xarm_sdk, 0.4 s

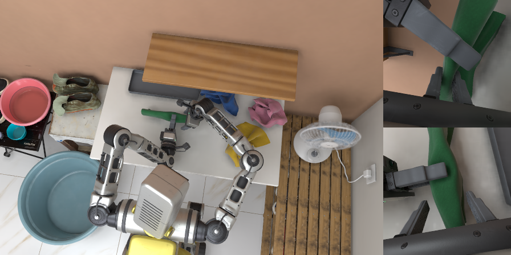R 519 -20 846, 0 42 -91, 100 0 0, 70. L 519 32 852, 100 1 -3, -3 0 -100, 19. Base. Camera -19 -168 2320, 32 7 -94, 16 -99 -2
right.set_servo_cartesian([519.4, -19.5, 846.0, -180.0, -24.9, 90.0])
right.set_gripper_position(541)
left.set_servo_cartesian([519.0, 32.0, 852.5, -91.9, 0.1, -89.6])
left.set_gripper_position(147)
base.move(0.0, 0.0, 0.0)

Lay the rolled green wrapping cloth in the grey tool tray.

right.set_servo_cartesian([519.5, -14.5, 846.0, -180.0, -25.0, 90.0])
left.set_servo_cartesian([519.1, 32.2, 852.7, -91.9, 0.1, -89.6])
left.set_gripper_position(119)
